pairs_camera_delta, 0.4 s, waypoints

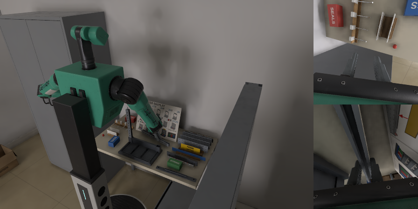R 20 296 1792, 41 91 11, 67 -38 64, 20. L -458 59 1845, 21 67 71, -46 71 -54, 36. Base. Camera 1149, -4 -88 -48

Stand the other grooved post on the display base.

R: position x=-17 y=-123 z=-71 rotation rx=+9.4 ry=-3.0 rz=+21.9 grip=-19 | L: position x=+0 y=+0 z=+0 rotation rx=+0.1 ry=+0.0 rz=+0.0 | base forward=+0 left=+0 turn_left=+0.0
